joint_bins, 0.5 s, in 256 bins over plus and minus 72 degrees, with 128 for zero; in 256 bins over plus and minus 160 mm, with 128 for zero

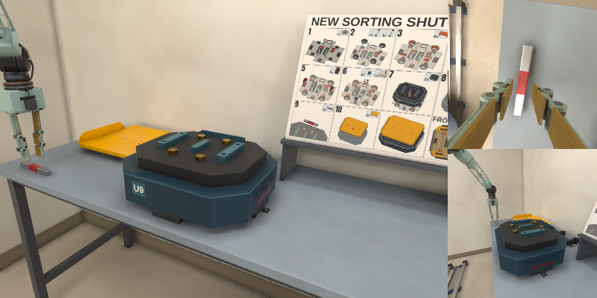R joints -44 57 80 -1 44 136, 693 639 78, 0 -2 -100, 100 -2 0, 39. Torso joints 167. Base. Camera 52 -495 510, 84 42 -34, 46 -89 3

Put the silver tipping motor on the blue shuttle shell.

128 129 128 128 127 128 56 128 128 128 128
